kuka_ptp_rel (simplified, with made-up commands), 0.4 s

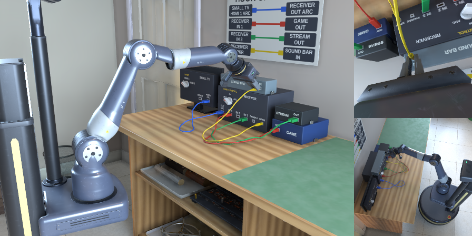R joints 1 36 51 15 45 -19, 753 25 200, 74 16 -65, -21 98 0, 11. Torso joints 275. Base. Camera -114 -1179 478, 38 89 -27, 92 -40 -1

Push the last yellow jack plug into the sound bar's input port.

PTP_REL {A1 -0.29, A2 2.49, A3 -3.58, A4 -0.58, A5 1.01, A6 0.79}
GRIP(0.0)
SET_base({forward -0.7, left -0.1, turn_left -0.03})
